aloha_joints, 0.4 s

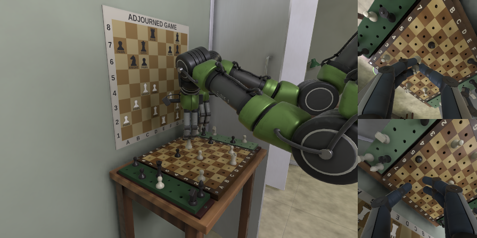R joints -16 24 88 -29 -89 -132, 628 -112 95, -4 2 -100, -79 61 5, 22, tips 0 -20 146, 12 18 147, -12 19 147. L joints -14 17 100 22 -83 148, 582 50 100, 0 0 -100, 64 -77 0, 3, tips 0 10 145, 12 -9 146, -12 -10 146. Torso joints 609. Base. Camera 263 560 327, 55 -79 -28, -82 -57 0
[-0.252, 0.295, 1.745, 0.386, -1.448, 2.586, 0.02, 0.000, 0.010, 0.145, 0.012, -0.009, 0.146, -0.012, -0.010, 0.146, -0.285, 0.425, 1.541, -0.515, -1.550, -2.303, 0.17, 0.000, -0.020, 0.146, 0.012, 0.018, 0.147, -0.012, 0.019, 0.147, 0.609, 0.000, 0.000, 0.000]

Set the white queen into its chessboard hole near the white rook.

[-0.473, 0.192, 1.850, 0.337, -1.423, 2.669, 0.00, 0.000, 0.006, 0.143, 0.012, -0.005, 0.144, -0.012, -0.006, 0.144, -0.140, 0.460, 1.476, -0.446, -1.417, -2.447, 0.17, 0.000, -0.021, 0.146, 0.012, 0.019, 0.147, -0.012, 0.019, 0.147, 0.609, 0.000, 0.000, 0.000]
